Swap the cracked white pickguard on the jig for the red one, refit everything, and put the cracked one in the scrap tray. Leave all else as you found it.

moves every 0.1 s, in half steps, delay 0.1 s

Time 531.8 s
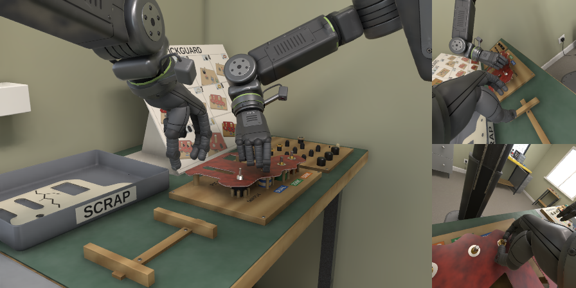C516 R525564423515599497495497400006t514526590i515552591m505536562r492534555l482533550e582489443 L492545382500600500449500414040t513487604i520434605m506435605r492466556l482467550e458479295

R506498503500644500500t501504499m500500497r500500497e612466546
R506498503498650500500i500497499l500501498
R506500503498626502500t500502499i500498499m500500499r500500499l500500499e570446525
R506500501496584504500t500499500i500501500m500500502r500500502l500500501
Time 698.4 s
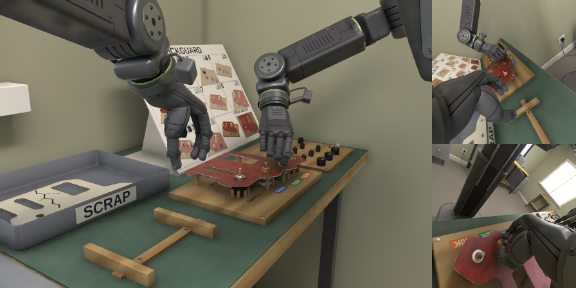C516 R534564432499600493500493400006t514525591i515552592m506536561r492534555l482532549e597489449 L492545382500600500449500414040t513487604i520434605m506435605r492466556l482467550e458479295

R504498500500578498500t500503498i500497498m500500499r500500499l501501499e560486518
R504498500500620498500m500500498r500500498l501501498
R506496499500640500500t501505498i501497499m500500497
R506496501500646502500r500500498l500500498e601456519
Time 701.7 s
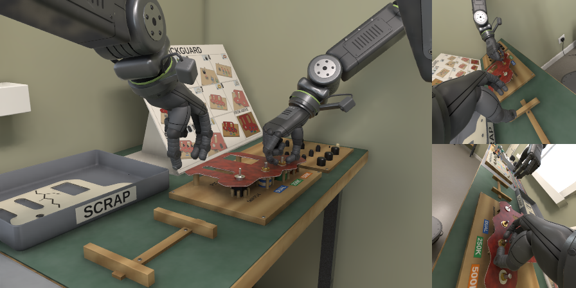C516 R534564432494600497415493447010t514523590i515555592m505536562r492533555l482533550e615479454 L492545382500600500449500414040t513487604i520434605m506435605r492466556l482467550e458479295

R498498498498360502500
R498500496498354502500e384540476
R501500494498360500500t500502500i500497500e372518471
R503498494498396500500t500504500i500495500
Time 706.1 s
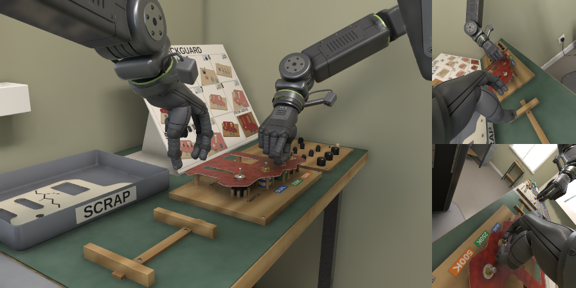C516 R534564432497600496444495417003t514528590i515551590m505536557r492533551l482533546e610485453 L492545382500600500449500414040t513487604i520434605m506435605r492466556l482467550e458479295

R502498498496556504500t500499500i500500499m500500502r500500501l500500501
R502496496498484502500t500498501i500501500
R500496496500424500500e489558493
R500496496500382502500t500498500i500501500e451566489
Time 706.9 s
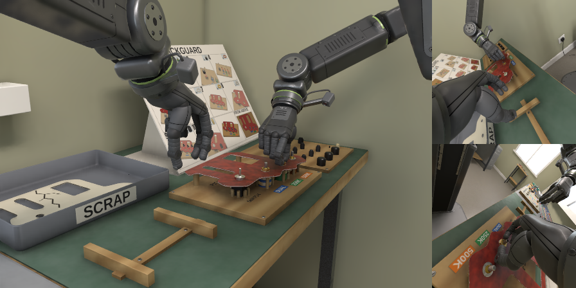C516 R534565432497600494467494406007t514525590i515553590m505536559r492533552l482533547e606488451 L492545382500600500449500414040t513487604i520434605m506435605r492466556l482467550e458479295

R500496496498446500500t501504499i501496499m500501500r500501501l500500501
R502496498500518500500t501507497i501493497m500500497r500500498l501501498e512498503
R502498500500578500500i501493497
R504496500500620500500i500496499m500500497r500500498l501500498e602480525
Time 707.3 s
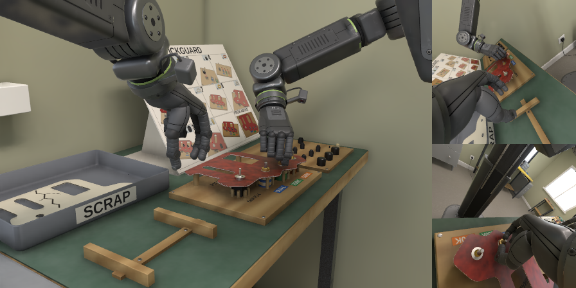C516 R534564432500600493508493401004t515527590i515551591m505537561r492534555l482533549e595490449 L492545382500600500449500414040t513487604i520434605m506435605r492466556l482467550e458479295

R506496499500638500500m500500497r500500498l500500498
R506498501500646500500t500507497i501494498r500500498e601454519
R506500503498642502500t501506498i501495498
R504498500496606504500t500502499i500498499m500500501r500500501l500500501
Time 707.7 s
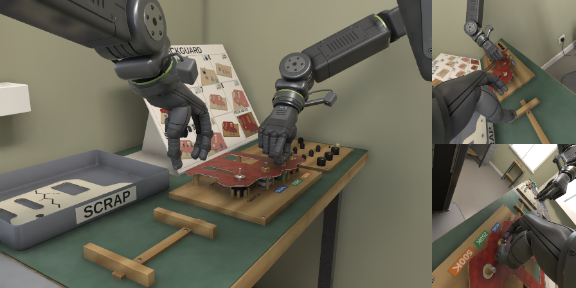C516 R534564432497600496444495417003t514528590i515551591m506536557r492533551l482533546e611486453 L492545382500600500449500414040t513487604i520434605m506435605r492466556l482467550e458479295

R504498500496556504500t500499500i500500499
R502496496498484502500t500498500i500501499e502518498
R501496494500424500500t501497501i500502500
R501496494500382502500e447564488
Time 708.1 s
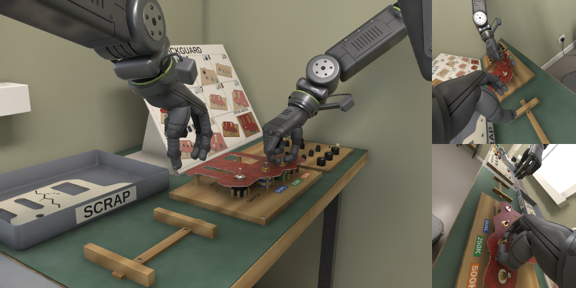C516 R534564433494600497416494446004t514527590i515551591m506536557r492533552l482533547e616480453 L492545382500600500449500414040t513487604i520434605m506435605r492466556l482467550e458479295

R498498496498360502500i499502501m500500502r500500501l500500501
R500498496498354502500t500499500m500500504r500500502e380536477
R500498496498358500500t499503500i500498501m500500504r499500503l500499503e370516470
R500498496498396500500i500498499
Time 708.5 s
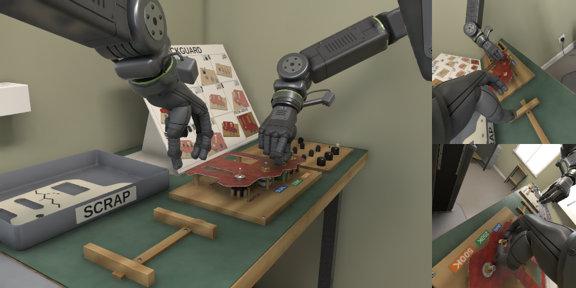C516 R534564432497600495467494406007t515525591i515554591m506536559r492533553l482533548e606488451 L492545382500600500449500414040t513487604i520434605m506435605r492466556l482467550e458479295

R500496498498446500500t500505498i501496498m500501500r500501500l501500500
R502498498500518500500t501508496i501494496m500500497r500500497l501500498e506494505
R504498500500578500500t501508496i501494497
R504496500500618500500t501507497i501495498m500500497l500500498
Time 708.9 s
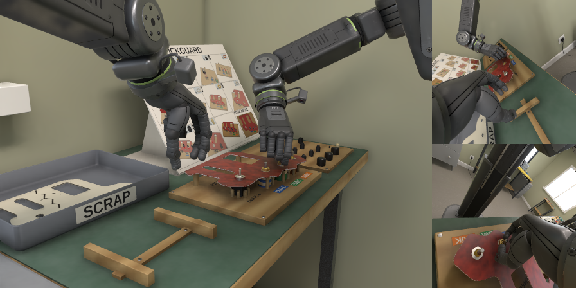C516 R534564432500600493506493400004t515527590i515551590m506537560r492534554l483533549e595489449 L492545382500600500449500414040t513487604i520434605m506435605r492466556l482467550e458479295

R506494499500638500500t501508497i501494498m500500497r500500498l500500498e612470524
R506496501500646500500t501508496r500500498
R504498500498642502500t501506497i501495498e567430513
R504498500496606504500t500502499i500498499m500500501r500500501 Le500502504
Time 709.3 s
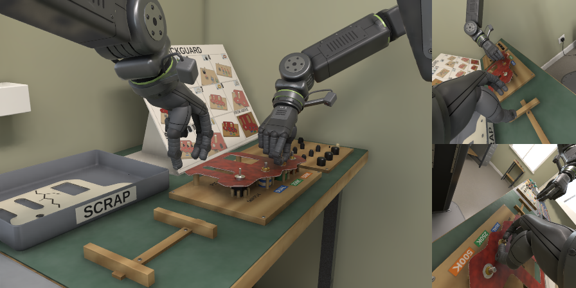C516 R534564432497600495453494412003t515528590i515551591m506537557r492533552l482533547e610485453 L492545382500600500449500414040t513487604i520434605m506435605r492466556l482467550e458479295

Rt500499500i500500499l500500501
R502500498498528504500t500498500i500501499
Rt500497501i500502500
Rt500497500i500503500
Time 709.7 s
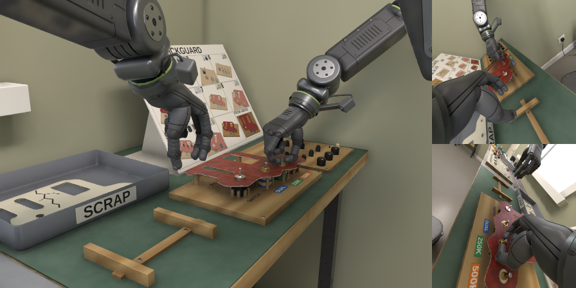C516 R534564433494600496414493450004t514527590i515552590m506537557r492533552l482533547e615478454 L492545382500600500449500414040t513487604i520434605m506435605r492466556l482467550e458479295

R502498498t500497500
Rt500497500i499503501m500500502r500500501l500500501
Rm500500504r500500502
R500498500500492500500t500500501m500500504r500501503l500500503
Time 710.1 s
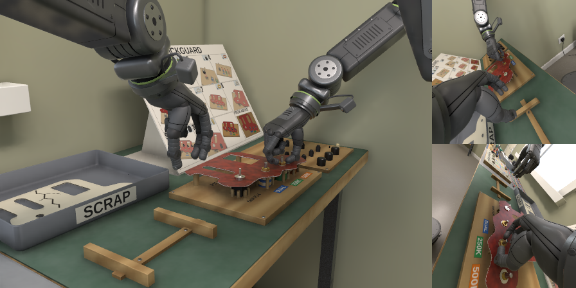C516 R534564433493600497413493451009t514524590i515555591m506537558r492533553l482533547e615477454 L492545382500600500449500414040t513487604i520434605m506435605r492466556l482467550e458479295

R500496498500456500500t500504499i500497499r500501502l500500502e502542496
R500494496500414500500t500501500i500499500
R500496496500378500500t500503499i500497499e447566488
R498498498500360500500t500499501i500501501
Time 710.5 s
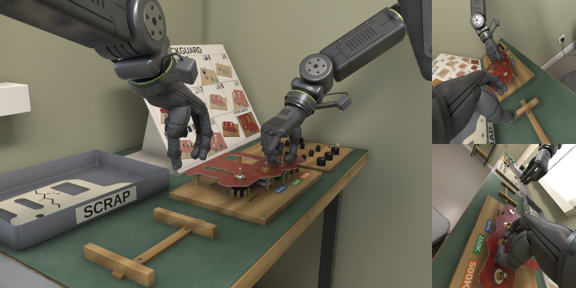C516 R534564433495600496428494431008t514525590i515554591m506536562r492534555l482533550e615481453 L492545382500600500449500414040t513487604i520434605m506435605r492466556l482467550e458479295

R498498498498354502500e382536476
R500496496498360500500t500500501i500498501
R501496494498396500500t500500499i500499500
R502496496500446500500t501504498i501496498m500500499r500500499
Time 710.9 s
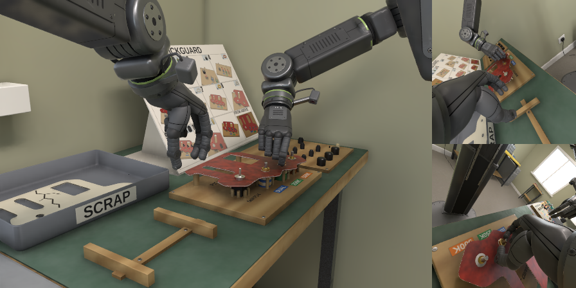C516 R534564432499600493494493400007t514525591i515554592m506536562r492534555l482533550e600488450 L492545382500600500449500414040t513487604i520434605m506435605r492466556l482467550e458479295

R502498498500518500500t500504500i500497500m500500501r500500501
R504498502500578500500t500502499i500497499m499500500r499500500e564492519
R504498500500620500500t501505498i501495498m500500498r500500498l501501498
R506496501500638500500t501504498i501496498e612470524
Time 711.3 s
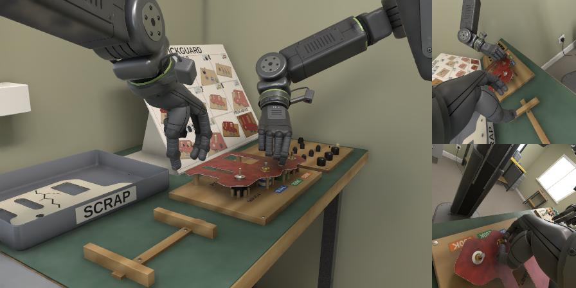C516 R534564432498600493487493401004t514527590i515551591m505536562r491534555l482533550e598489450 L492545382500600500449500414040t513487604i520434605m506435605r492466556l482467550e458479295

R506498501498646500500t501506498i501494498m500500497r500500497
R506498501498642502500t501505498i501495498l500500499e571436513
R506498501496606504500t500501499i500498499m500500501r500500501l500499500
R504498498496556504500t500499500i500501500l500500501
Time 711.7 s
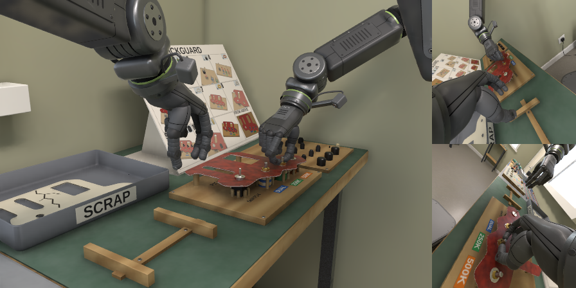C516 R534564433496600497424495436003t514528590i515551591m505536559r492534552l482534547e613483453 L492545382500600500449500414040t513487604i520434605m506435605r492466556l482467550e458479295

R502498496498484504500t500498500l500500501e504520498
R501496494500424502500t500497501i500502500
R500496496500382500500t500498500i500503500m500500501r500500501l500500501e445562488
R498496496498362500500t500499500
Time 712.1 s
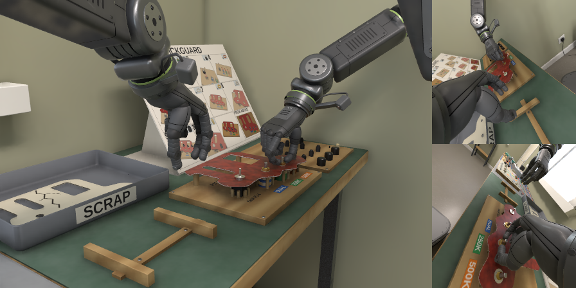C516 R534564433495600496428494431006t514525590i515552591m505536560r492534554l482533548e615482453 L492545382500600500449500414040t513487604i520434605m506435605r492466556l482467550e458479295

R500498496498354502500t500499500i499502500m500500502r500500501e384538476
R501498494498360502500t501502501i500498501r500500501l500499501e370516472
R501498494498396500500t501501500i500499500
R500496498500446500500t501504498i501496498m500500499r500500499l500500499
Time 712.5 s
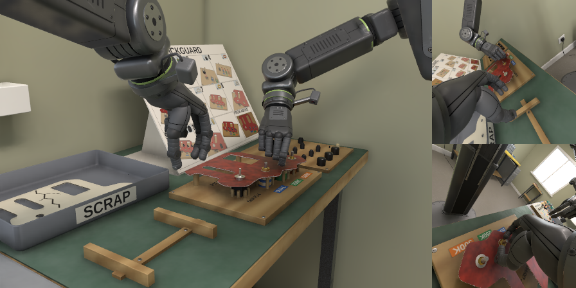C516 R534564432499600493493493400007t515525591i515554592m505536562r492534555l482533550e601489450 L492545382500600500449500414040t513487604i520434605m506435605r492466556l482467550e458479295

R502496500500516498500t500499500i500499500m499500500r500500501l501500500
R504496502500576500500t500502499i500497499m500500499r500500499e562488519
R506496501500618500500t500503499i500497499m500500498r500500498l500500499
R506496501500640500500t500504499i500496499m500500497l500500498
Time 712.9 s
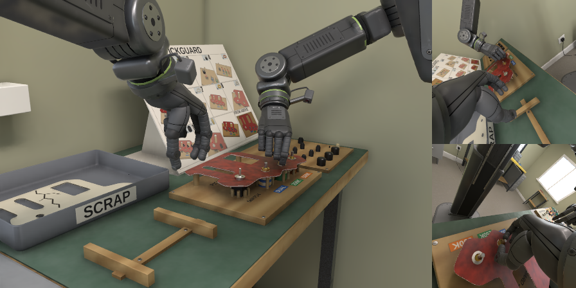C516 R534564432499600493487493401005t515526590i515551591m505536561r492534555l482533550e598488450 L492545382500600500449500414040t513487604i520434605m506435605r492466556l482467550e458479295

R506498501500648500500r500500497e601454519
R504498500498642502500r500500499
R504498500498606504500t500501500i500500499m500500501
R502498500495556506500t500499500i500501500r500500501l500500501
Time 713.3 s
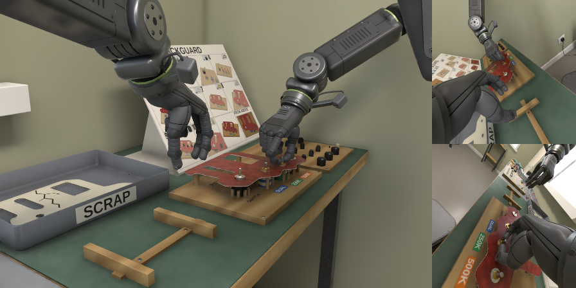C516 R534564433496600497424495436003t514527590i515550591m505536559r492534552l482533548e613482453 L492545382500600500449500414040t513487604i520434605m506435605r492466556l482467550e458479295

R502496498498484504500t500498500i500502500e506520499
R500496496500424502500t500497500r500500501
R500496496500380500500t500498500i499503500m500500501r500500501l500500501
R500496496498362500500m500500502r500500502e411554483
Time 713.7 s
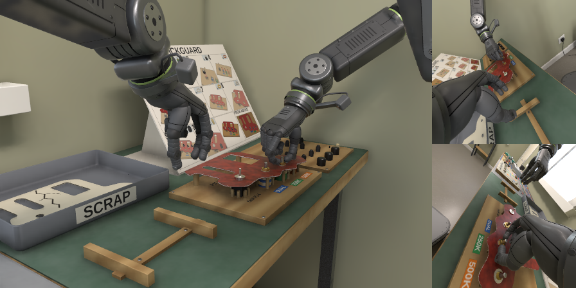C516 R534564433495600497422494437006t514526590i515552591m505536560r492534553l482533549e615481453 L492545382500600500449500414040t513487604i520434605m506435605r492466556l482467550e458479295

R500498496498354500500l500500501
R501498494498360502500t500502501i500498501e374522471
R501498494498396500500t500501500i500499500
R502498496498446500500t501504499i501496499m500500499r500500499l500500499
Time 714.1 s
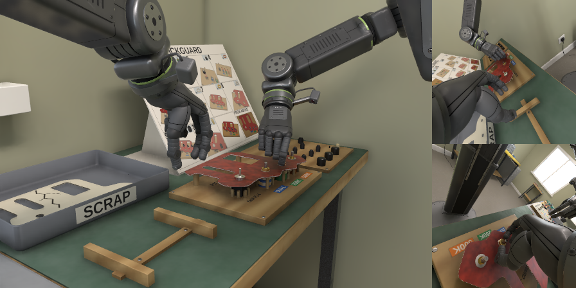C516 R534564432498600494485494401007t514525590i515554591m505536562r492534555l482533550e601488451 L492545382500600500449500414040t513487604i520434605m506435605r492466556l482467550e458479295

R502498500500518498500t500503500i500497500m500500501r500500501l501500500
R504498502500578500500t500502499i500497499m500501500r499500500e564492519
R504496500500618500500i500498499m500500499r500501499l500501499
R506496499500638500500t501503499i501497499m500500497r500500498l500500498
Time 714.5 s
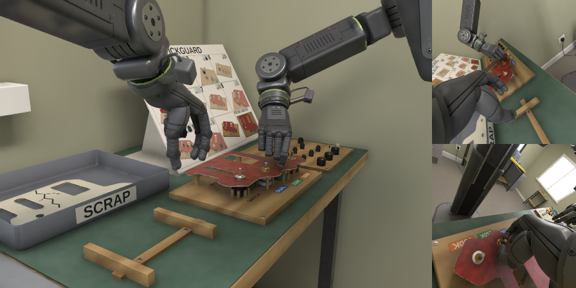C516 R534564432499600494487493401004t514527590i515551591m505537562r492534555l482533550e598489450 L492545382500600500449500414040t513487604i520434605m506435605r492466556l482467550e458479295

R506496501500646502500t502504499i501496499r500500497l500500498e603456519
R506498503498642502500t501504499r500500498l500500499
R504498500498606504500t500501499i500499499m500500501r500500501l500500501
R504498500496556504500t500499500i499500500m500500502
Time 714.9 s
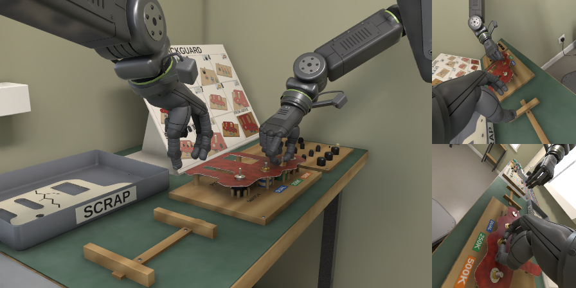C516 R534564433496600497424495436004t514527590i516551591m505536559r492534552l482533547e613483453 L492545382500600500449500414040t513487604i520434605m506435605r492466556l482467550e458479295

R502496496498484504500t500498500i500501500e508524497
R500496496498424502500t500498500i500502500
R500496496500382500500i500502500e445564488
R500498496498362502500t500499500i499502500m500500501r500500501l500500501
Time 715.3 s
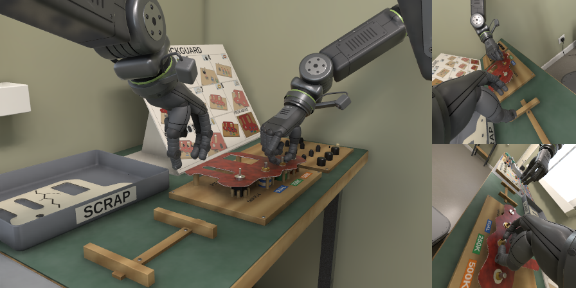C516 R534564433495600496428494431006t514526590i515552591m505536561r492534554l482533549e615482453 L492545382500600500449500414040t513487604i520434605m506435605r492466556l482467550e458479295

R500498496498354502500e382534478
R501498494498360502500t501502501i500498501m500500501r500500501e370516472
R501496494498396500500t501501500i500499500
R500496496500446500500t501504499i501496498m500500499r500500499l501500499
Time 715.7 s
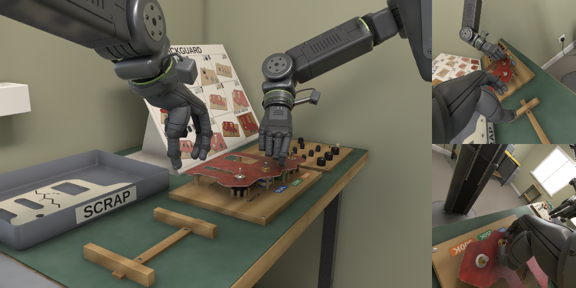C516 R534564432498600493493493400006t514526590i515553592m505536562r492534555l482533550e601489450 L492545382500600500449500414040t513487604i520434605m506435605r492466556l482467550e458479295

R502496500500516498500t500499500i500499500m500500501r500500501l501500500
R504498502500576498500t500503499i500496499m500501500r500500499e565492517
R506496501500618500500i500497499m500500498r500501498l500500499
R506496501500640500500t501504499i501497499r500500498l500500498e612468524
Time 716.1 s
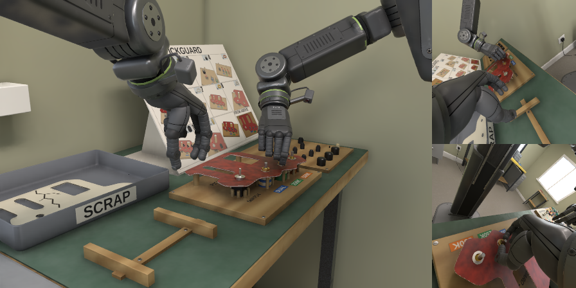C516 R534564432499600493487493401004t514527590i515551591m505537562r492534555l482533549e598488450 L492545382500600500449500414040t513487604i520434605m506435605r492466556l482467550e458479295

R506496501500648502500i500496499m500500497r500500498
R504498502498642502500t501503499i500497499e563428515
R504498502498606504500t500501500i500499500m500500501r500501500l500500501
R502498500t499499500i500500499r500500501
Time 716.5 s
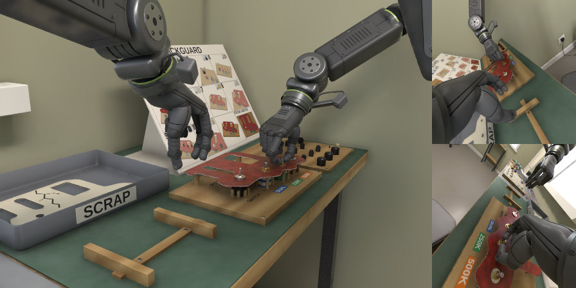C516 R534564433496600497424495436003t514527590i515550591m505537559r492534553l482533548e613482453 L493545382500600500449500414040t513487604i520434605m506435605r492466556l482467550e458479295

Rt500498500i500501499r500500501
Rt500497500i500502499
Rt500495500i500505500m500500501
Ri499505501r500500501l500500501
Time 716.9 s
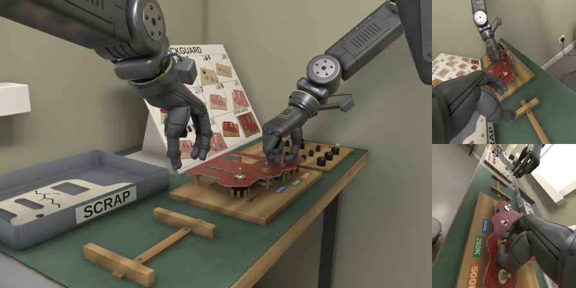C516 R534564433494600497413493451006t514525590i515552591m505536560r492534554l482533549e614476454 L492545382500600500449500414040t513487604i520434605m506435605r492466556l482467550e458480295

Rt500498501m500500502
Rr500500501
R502500498500498500500t501501500i500499500r500500501
R502500498500488500500t501503499i501497499
R502500498500474500500t500501500i500499500
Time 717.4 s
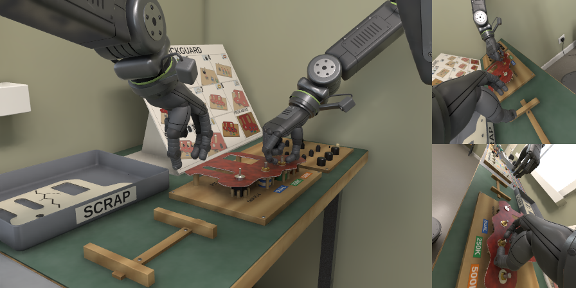C516 R534564433494600497413493451011t514523591i514556591m505536562r492534555l482533550e614476454 L492545382500600500449500414040t513487604i520434605m506435605r492466556l482467550e458480295

R502500498500462502500
R502498498500458502500t500501501i500498501
R502498498500468502500t500504500i500495500
hold
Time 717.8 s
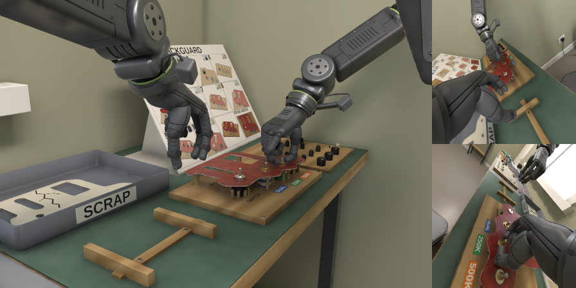C516 R534564433494600496422493438009t514524591i515555592m505536562r492534555l482533550e615481453 L492545382500600500449500414040t513487604i520434605m506435605r492466556l482467550e458480295

R500498498500492500500t500503500i501495500
Rt500502500i500495500
Rt500499499i500499499
Rt501502498i501497498m500500499r500500499l500500499
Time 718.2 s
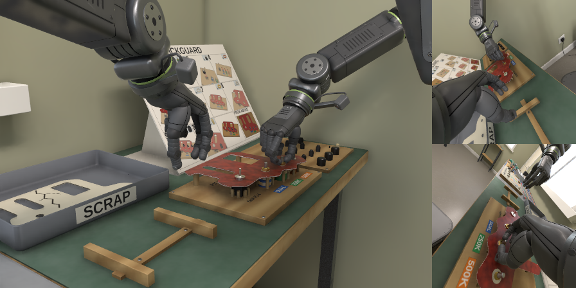C516 R534564432494600495428493431003t514527591i515550592m505536562r492534555l482533550e615483453 L492545382500600500449500414040t513487604i520434605m506435605r492466556l482467550e458480295

Rm500500498r500500498l500500498
Rt501505498i501495498m500500497
Ri501494498m500500497r500500498l501501498e506520497
Rt500506498i501493497m500500497r500500498e521542492
Rt500507497r500500498l500501498e527558489
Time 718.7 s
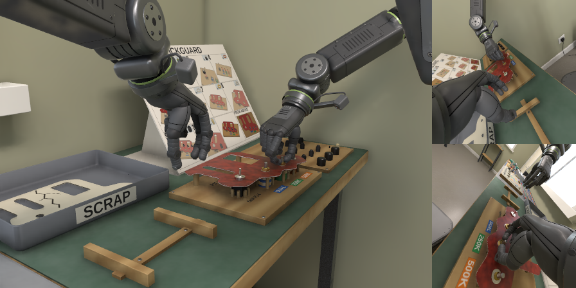C516 R534564432494600495428493431003t515527590i516549592m505536559r492534553l482533548e615484453 L492545382500600500449500414040t513487604i520434605m506435605r492466556l482467550e458480295

Rt501508497i501492496m500500498r500500498e530568485
Rt501509496m500500498l500500498e528572481
R502500500500508500500t501510496i502491495r500501498e530568479
R502500500500524500500e534548483
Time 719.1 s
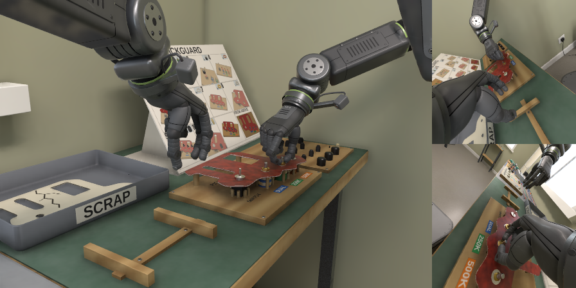C516 R534564432494600495428493431003t515527590i515549592m506536557r492534551l482534546e619493451 L492545382500600500449500414040t513487604i520434605m506435605r492466556l482467550e458479295

R504500500500542500500t501511495i502490494m500501498r499501498l500501499
R506498503500554500500
R509500507500560500500t501511494i500489493r500501498l500501499
R511508511500562502500
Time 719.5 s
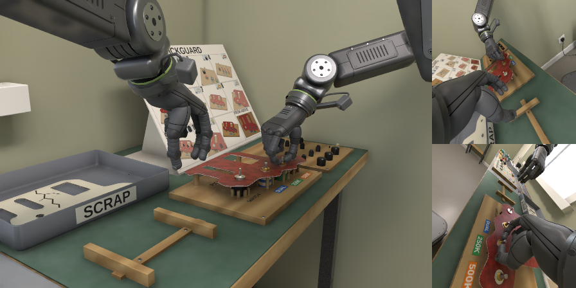C516 R534564433494600496417493444003t514528590i518549592m505537555r491535549l482535544e625498449 L492545382500600500449500414040t513487604i520434605m506435605r492466556l482467550e458479295

R512508505500564502500i501488493m500500499r500501499l500500499
R505492490500564502500
R502484484498564502500
R501492490498564502500
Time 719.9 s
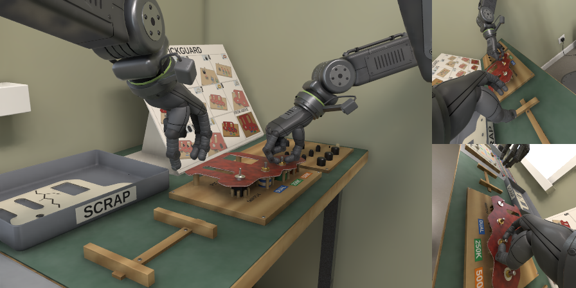C516 R534564433493600499404493474003t514528590i515551592m506537554r492536547l482535543e629498449 L492545381500600500449500414040t513487604i520434605m506435605r492466556l482467550e458479295

R502500500500558502500
R502504502500540502500
Rt502506498i502492496
Rt500501500i500498500
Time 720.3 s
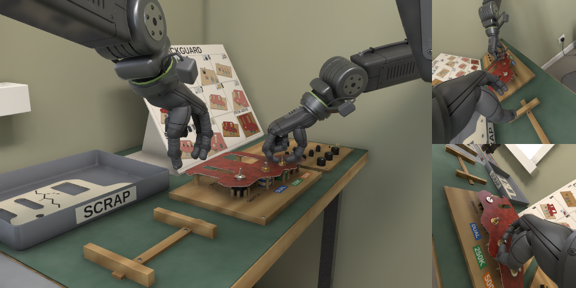C516 R535564433493600500400493504003t514528590i515550593m506537553r492536547l482535543e632503446 L492545382500600500448500414040t513487604i520434605m506435605r492466556l482467550e458479295

Rt500499500i500501500
R502502500t499498500i499502500
Rt499497500i499503500
Rt499497500i499503500
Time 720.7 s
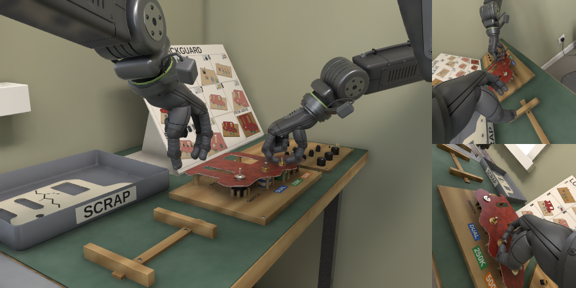C516 R534564433493600500401493508004t514527590i515551593m506537553r492536547l482535543e632504446 L492545382500600500449500414040t513487604i520434605m506435605r492466556l482467550e458479295

Rt500495500i499506499m500499503r500499502l500499502
Rt501497500m500500505r500498503l501498503
Ri500503499m500499506r500497504l501499504
Rm500500505r500499505
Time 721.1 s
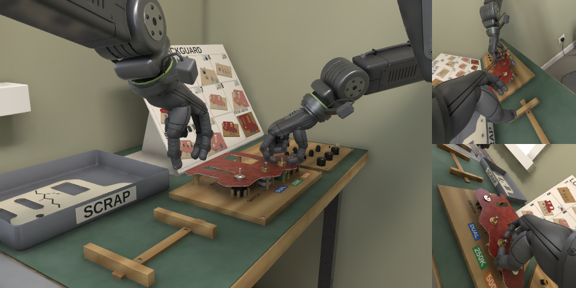C516 R535564433493600500401493508010t513523590i514556592m506537555r492535548l482534544e632504446 L492545382500600500449500414040t513487604i520434605m506435605r492466556l482467550e458479295

Rm500500504l500500502
Rr500501503
Rr500500502l500500501
Rl500500501
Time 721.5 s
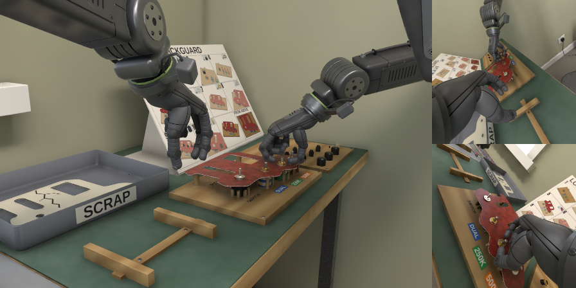C516 R534564433493600500401493508012t514522590i514557592m506537562r492534555l482533548e632504446 L492545382500600500449500414040t513487604i520434605m506435605r492466556l482467550e458479295

Rl500500501
Ri500499500l500500501
hold
R502498500502488500500l501500501
R500496502500456500500t501504499i501496499
R498496502500424498500t500501500i500499500
R498496498500404500500t501505499i501495498m500500499r500500499l500500499
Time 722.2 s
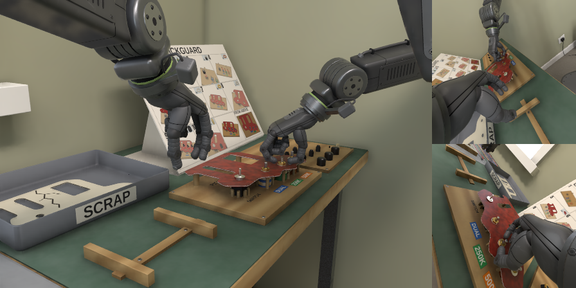C516 R535564433493600500400493497009t514524590i515555591m506537562r492534555l482533550e632503446 L492545382500600500449500414040t513487604i520434605m506435605r492466556l482467550e458479295

R497496494502394502500t500499501i499501501m500500501r500500501l500499500
R498494496500390504500
R498494498500388504500r500500501l500500501
R498496498498386504500i500501500
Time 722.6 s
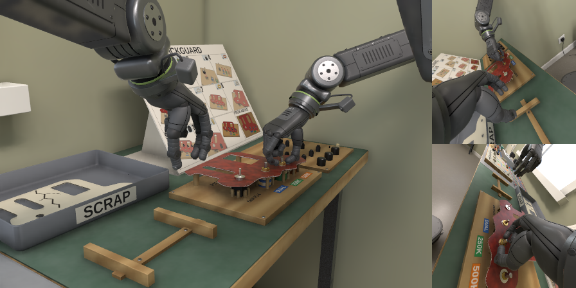C516 R534564433496600498417495445009t514524590i514555592m506537563r492533556l482532550e625496450 L492545382500600500449500414040t513487604i520434605m506435605r492466556l482467550e458479295

R498496496496398504500t500504500i500495500
R498498496498428502500t500505500i501495500
R500498496498460502500i501495500
Ri501494500
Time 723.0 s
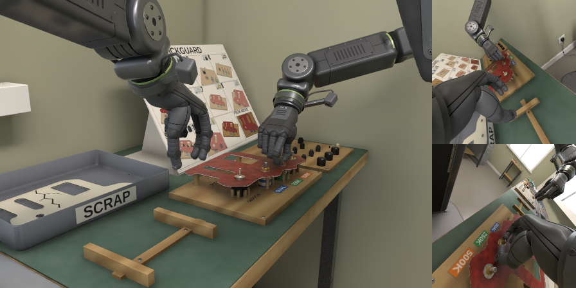C516 R534564433496600494453493412004t514527591i515551592m506537563r492534556l482533550e615499449 L492545382500600500449500414040t513487604i520434605m506435605r492466556l482467550e458479295

Rt500497500
Rt500501498i500497498m500500499r500500499
R502500500500508500500t501503498i501497497m500500498r500500498l500500498
R504500500500524500500t501505498i501495497m500500497r500500497e520494502
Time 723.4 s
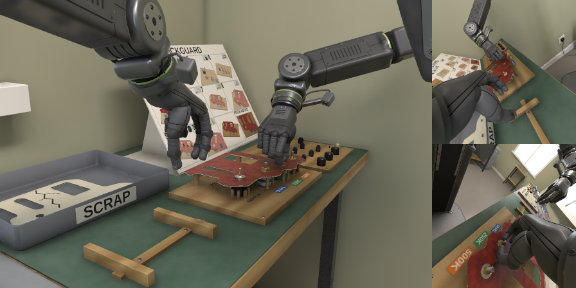C516 R534564432496600494457493410004t514526590i515549592m506537562r492534556l482533550e613499449 L492545382500600500449500414040t513487604i520434605m506435605r492466556l482467550e458479295

R504498500500542500500m500500497l500500498
R504498500500554500500t501505498i501494497m500500497r500500498l500500498
R504500500500560500500t501506498i501493496r500500498
R504500500500562500500i501492496m500500498l501501498
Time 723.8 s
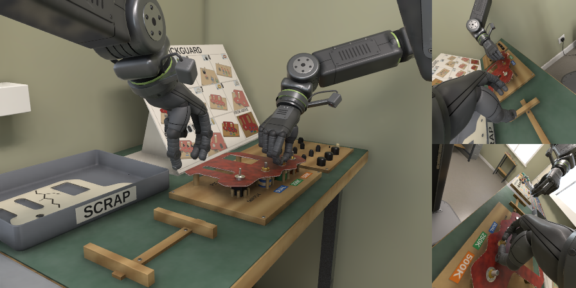C516 R534564432496600495440493421004t514527590i516549592m506537559r492533553l482533547e617498450 L492545382500600500449500414040t513487604i520434605m506435605r492466556l482467550e458479295

R504500500500564502500t501507497i501491495m500500498r500501498e540480504
R502500500500564502500
R502500500500564502500t502509497i502490495m500500498r500501498l500500498
R504500500500564500500t502509496i502489494
